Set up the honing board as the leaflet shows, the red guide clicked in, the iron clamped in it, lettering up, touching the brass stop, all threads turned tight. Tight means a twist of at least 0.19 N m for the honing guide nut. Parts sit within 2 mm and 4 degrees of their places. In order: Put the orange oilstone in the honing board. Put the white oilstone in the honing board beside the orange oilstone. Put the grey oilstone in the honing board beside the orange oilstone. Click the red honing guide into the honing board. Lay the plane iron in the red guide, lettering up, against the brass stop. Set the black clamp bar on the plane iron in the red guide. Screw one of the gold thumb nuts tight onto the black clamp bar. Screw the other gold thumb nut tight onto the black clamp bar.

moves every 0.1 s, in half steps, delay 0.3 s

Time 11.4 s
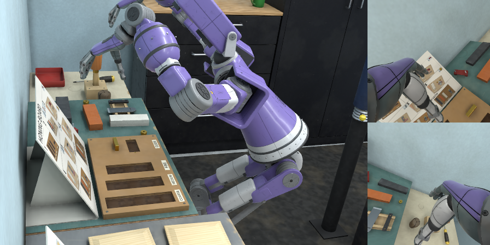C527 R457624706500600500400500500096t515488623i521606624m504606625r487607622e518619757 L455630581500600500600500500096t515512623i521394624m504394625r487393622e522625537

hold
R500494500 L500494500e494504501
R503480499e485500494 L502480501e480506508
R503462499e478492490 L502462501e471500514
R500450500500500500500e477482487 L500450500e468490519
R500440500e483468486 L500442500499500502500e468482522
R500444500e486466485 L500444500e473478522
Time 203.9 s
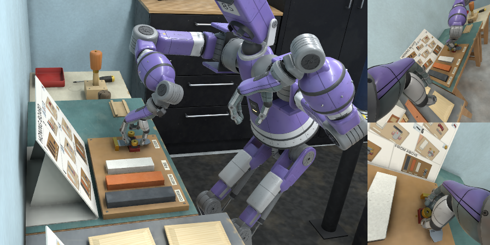C527 R481691590500600500403500522033t514522624i524570625m506571625r490541562e480621652 L558620507500600500595500470030t515476624i521431626m504431625r488430622e625626516

hold
R500498500
hold
hold
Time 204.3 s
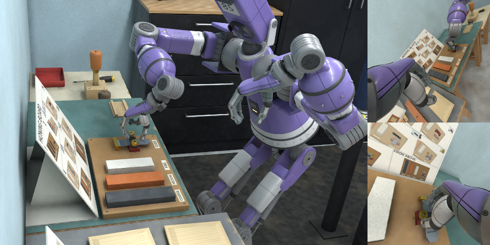C527 R481686590500600500402500522033t515523624i523570625m506571625r490540566e480619652 L558620507500600500595500470030t515476624i521431626m504431625r488430622e625626516

Rt500505500i500496500m500496500
R498498499
R498496499t500505500i500495500m500496500
R500496500t500504500i500495500m500496500
R499498504500492500500t500504500i500495500m500496500
R498500511500478500500t500504500i500495500m500496500
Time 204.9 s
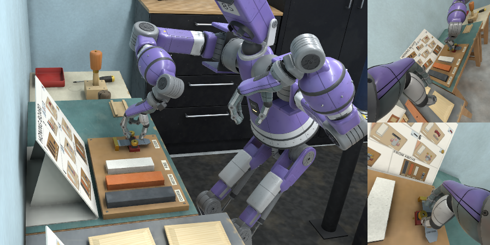C527 R480685590500600500403500522025t515527624i523567625m506567625r490540566e480619652 L558620507500600500595500470030t515476624i521431626m504431625r488430622e625626516

R496500517500468500500t500504500i500495500m500495500e491488542
R495502521498462499500t500504500i500495500m500496500e492486555
R494502520498462499500t500504500m500495500
R493502522500460500500t500503499i500498499m500499499
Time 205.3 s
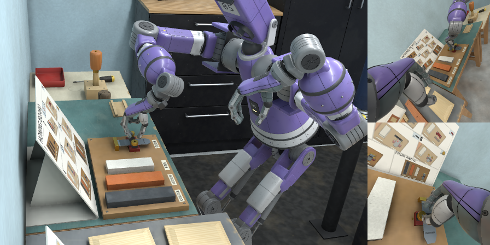C527 R480685591500600500401500513014t515532624i524560625m506562625r490540566e479618657 L558620506500600500595500470030t515476624i521431626m504431625r488430622e625626516

R494500520500462500500t501514495i499493497m500494497r500500498
R496502519500464500500t500503499i500498500m500499500r500499500
R498502513500476500500t501510497i499495499m500495499r500500499
R498502506500488500500t502518492i498491496m499491496r500500497
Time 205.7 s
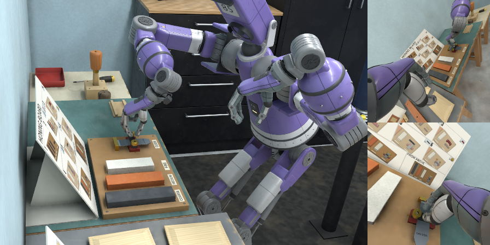C527 R479685595500600500401500485004t515537624i523556625m506558624r490540566e478617669 L558620507500600500595500470030t515476624i521431626m504431625r488430622e624627516

Rt500495502i501503501m500501501r500500501
Rt500492503i501504501r500500502
hold
R500506500
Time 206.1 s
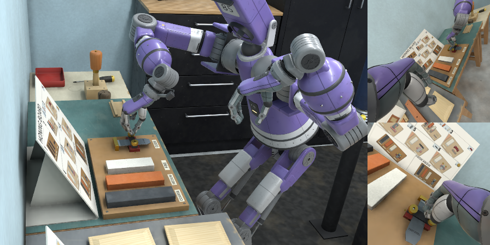C527 R478686598499600500404499471000t515546621i523552624m506552623r490540563e477617674 L558620507500600500595500470030t515476624i521431626m504431625r488430622e624627516

R500516500
R500524500
R500528500e499508494
R500524500
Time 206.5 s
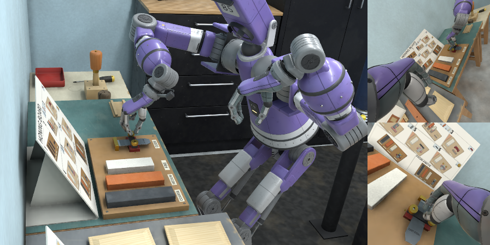C527 R478686598500600500404500471003t515538624i524556625m506556625r490540566e477618673 L558620507500600500595500470030t515476624i521431626m504431625r488430622e624627516

R500522500
R500518500
R502520501i500501501m500501501
R502522501i500502501m500502501
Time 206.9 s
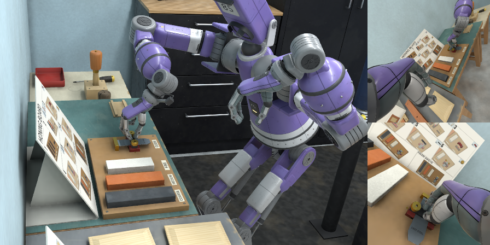C527 R478691598499600500404499471003t515537624i524556625m506556625r490540566e477620672 L558620507500600500595500470030t515476624i521431626m504431625r488430622e624626516

Rt500501500
Ri501504502
Rm501503502
Ri501506502m501505502
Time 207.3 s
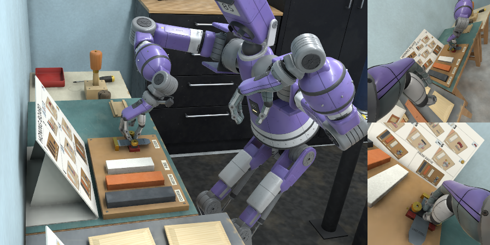C527 R478692597498600499404498471003t515536625i523554625m506555624r490540566e477620672 L558620507500600500595500470030t515476624i521431626m504431625r488430622e624626516

R503512502t501495500i501513502m501511502
R503496502t501488499i502521501m500519501
R502474504t501479499i502528501m500525501
R501448503t500486500i500516500m499515500e505468511
R511436515500494500500t499494500i499502499m500503499e507458525
R527434531500488500500i499495500m500496500
R540434547500484500500t500501500m500496500
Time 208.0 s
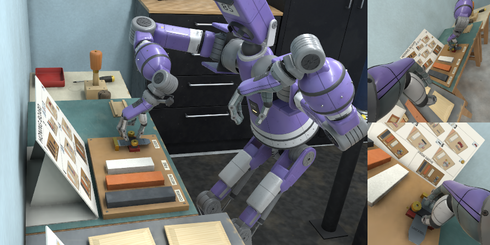C527 R478690597500600500404500471034t516525624i525574626m507573626r490540566e477619673 L558620506500600500595500470030t515476624i521431626m504431625r488430622e624626516

R545436555501480498500i500498500
R539446549501482498500
R532460539501486498500
R519476522502492501500
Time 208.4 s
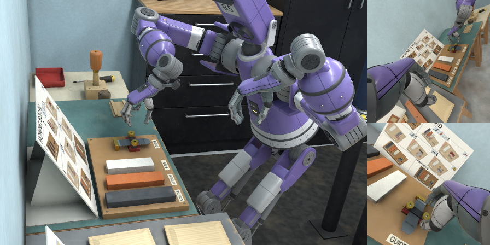C527 R484675605499600499407499463041t515519624i524575626m506575625r490540566e479610685 L558620507500600500595500470030t515476624i521431626m504431625r488430622e624627516

R508490510
R502498501
R500500500501500498500
hold
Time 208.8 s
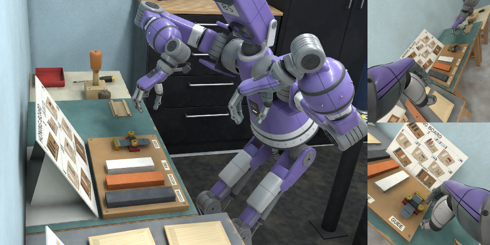C527 R490668611499600500411499455040t515519624i524575625m506575625r490540566e481608691 L558620507500600500595500470030t515476624i521431626m504431625r488430622e624627516

hold
hold
hold
hold
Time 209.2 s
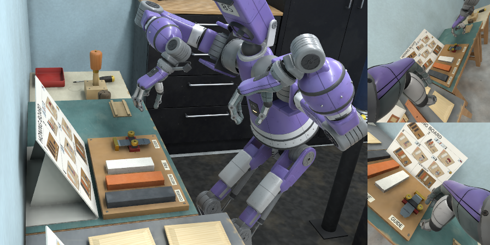C527 R490667612500600500411500455040t515519624i524575625m506575625r490540566e481608691 L558620507500600500595500470030t515476624i521431626m504431625r488430622e624627516

hold
hold
hold
hold
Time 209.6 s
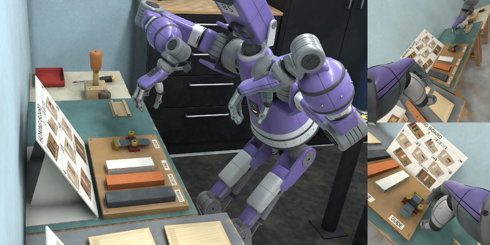C527 R490667612500600500411500455040t515519624i524575625m506575625r490540566e481608691 L558620507500600500595500470030t515476624i521431626m504431625r488430622e624627516

hold
hold
hold
hold
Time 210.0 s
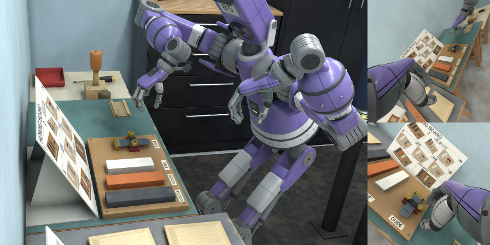C527 R490667612500600500411500455040t515519624i524575625m506575625r490540566e481608691 L558620507500600500595500470030t515476624i521431626m504431625r488430622e624627516

done
